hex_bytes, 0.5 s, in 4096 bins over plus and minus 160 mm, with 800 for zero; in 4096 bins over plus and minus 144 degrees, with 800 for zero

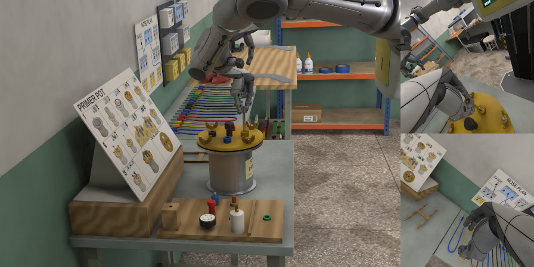R 122 384 1842, 0 100 0, -99 0 16, 44, tips 14 20 134, 26 81 135, 7 81 136, -11 44 71. L 99 435 1426, 1 100 1, -63 1 -77, 5, tips 16 -36 134, 17 -66 135, 7 -48 68, -11 -46 60. Base. Camera 687, -2 34 94, 100 6 0

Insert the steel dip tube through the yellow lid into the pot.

80080080080080080092080080080080080080080080080080080080080F80DAB07FE805800FFF800800800800800800800800800800800800800800800
